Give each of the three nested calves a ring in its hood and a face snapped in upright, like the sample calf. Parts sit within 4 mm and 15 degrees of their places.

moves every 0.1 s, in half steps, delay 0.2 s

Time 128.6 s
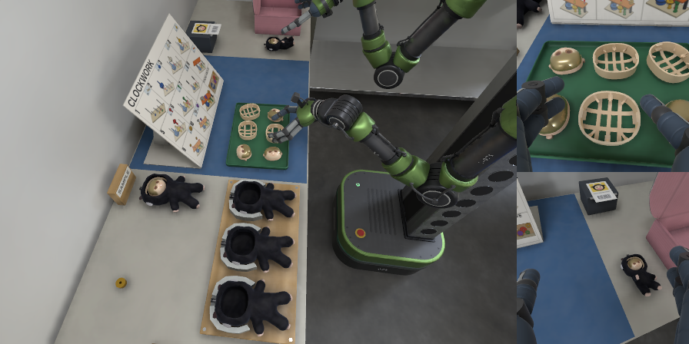C557 R529638501428557539539487591126t500425646i512574647m488574647e620674474 L512678409417556500507511599077t500547646i512453647m488453647e627679354

L504526506t500497500i500504500m500504500
L502516501t500496500
L503510499t500496500i500504500m500504500
Lt500496500i500505500m500505500
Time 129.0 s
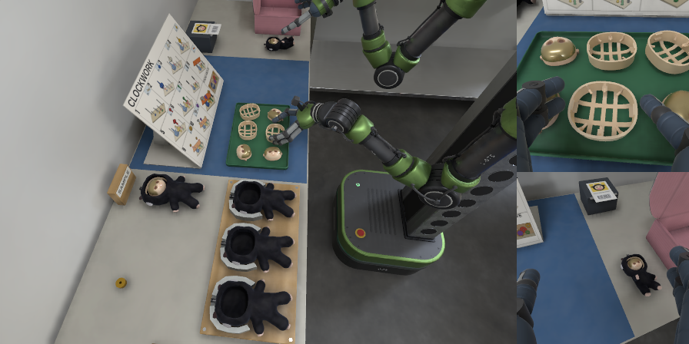C557 R529638501428557539539487591126t500425646i512574647m488574647e620674474 L513683410417556500507511599074t500546646i512455647m488455647e628679353

Lt500499500i500501500m500501500
Lt500496500i500503500m500503500
Lt500492499i500504499m500505499
Lt500491499i500506499m500507499
hold
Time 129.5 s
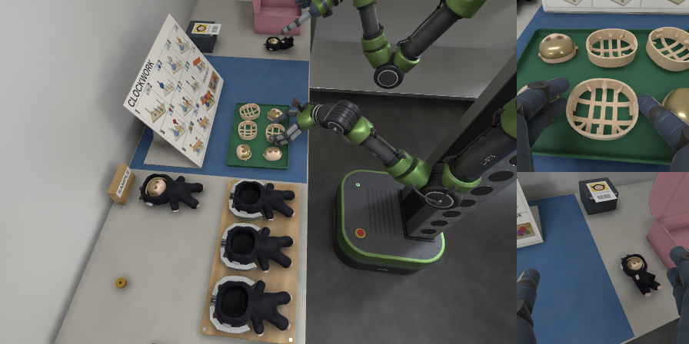C557 R529638501428557539539487591126t500425646i512574647m488574647e620674474 L513684410417556500507511599067t500543646i512459647m488458647e629679353

L502492501t500492499i500506500m500512499
L502482501i500503500m500510499
L502464501t500495499i500501500m500509499
L501454498t500497500i500498500m500508500
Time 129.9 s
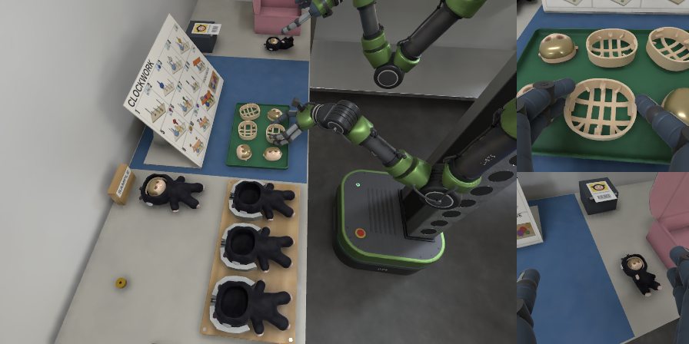C557 R529638501428557539539487591126t500425646i512574647m488574647e620674473 L513683410417556500507511599061t500540645i512465646m488457647e629679353

L501454498t500498500i500497500m500507500
L501462498t500498500m500506500
L501476498t500498500i500497500
Lt500497500i500499500m500506500
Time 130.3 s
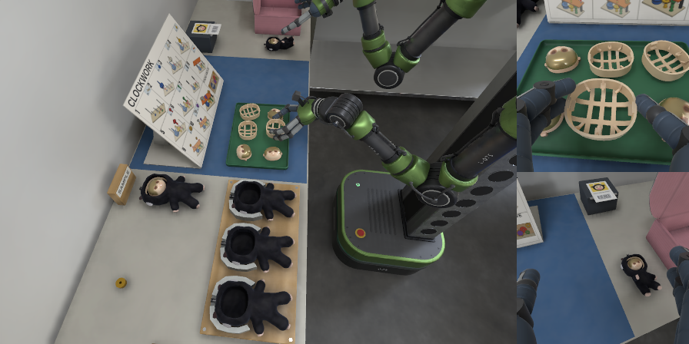C557 R529638501428557539539487591126t500425646i512574647m488574647e620674473 L513677410417556500507511599063t500541645i512464646m488457647e627679354

Lt500496500i500501501m500508500
Lt500494499i500502500m500509499
Lt500493499i500503500m500509499
Li500502500
L500498494t500495500i500501500m500507500
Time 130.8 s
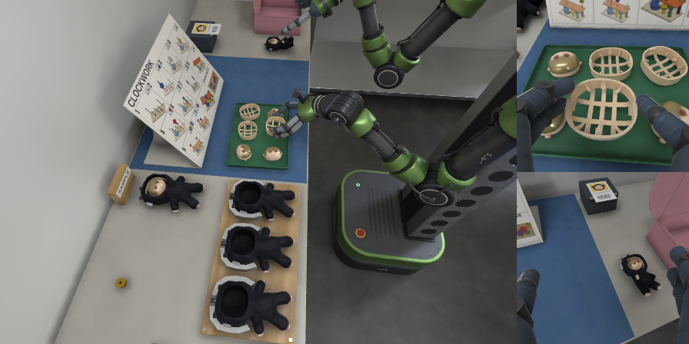C557 R529638501428557539539487591126t500425646i512574647m488574647e620674473 L513675410417556500507511599062t500541645i512465646m488457647e626679355

L497492481t500497500i500498500m500507500
L488484456t500498500m500506500
L480476429i500497500
L470468405
L465462388t500496500i500500501m500508499
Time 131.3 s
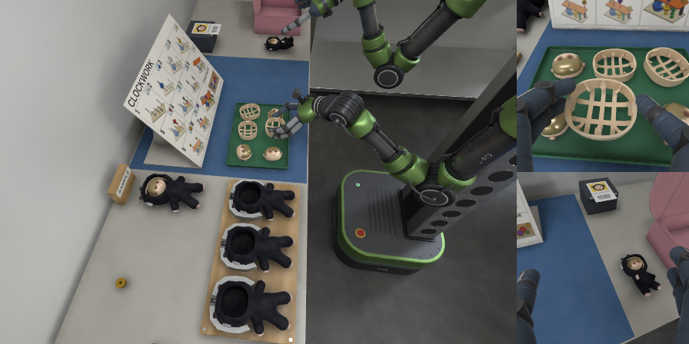C557 R529638501428557539539487591126t500425646i512574647m488574647e620674473 L512674408417556500507511599063t500541645i512464646m488457647e626679355

L461462380t500495500i500502500m500509499
L461464375t500493500i500503500
L460472373
L461484371t500494500i500501500m500507500
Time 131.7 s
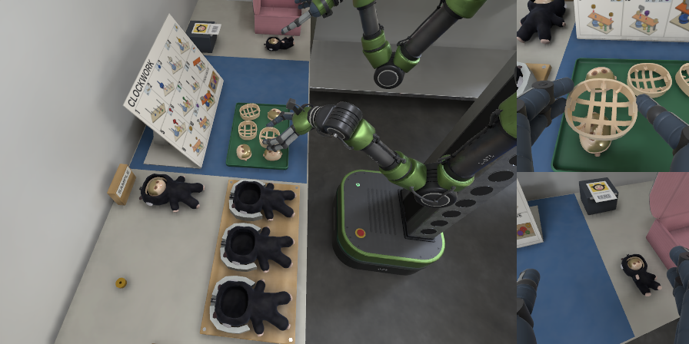C557 R529638501428557539539487591126t500425646i512574647m488574647e620674473 L506669392417556500507511599064t500541645i512463647m488458646e623679354

L459492370t500496500i500499500m500506500
L461498371t500497500i500498500
L462502378t500498500i500497500m500506500
L468508391
